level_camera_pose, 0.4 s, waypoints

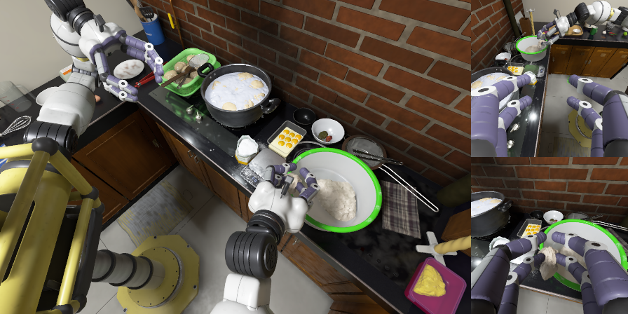R 147 663 325, 44 49 75, 86 0 -51, 10, tips 29 -18 233, 29 18 233, -29 23 234, -29 -22 235. L -348 495 621, 65 57 -50, -61 0 -79, 90, tips 30 58 234, 29 -57 234, -29 -58 234, -29 58 234. Camera 892, -6 85 53, 100 7 0
R537666331544549575586500449010t500500500i500500500m500500500r500500500 L413624405565557450439500421090t500500500i500500500m500500500r500500500

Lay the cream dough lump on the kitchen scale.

R520678353545548575586500449010m500496498r500504498 Li500499500
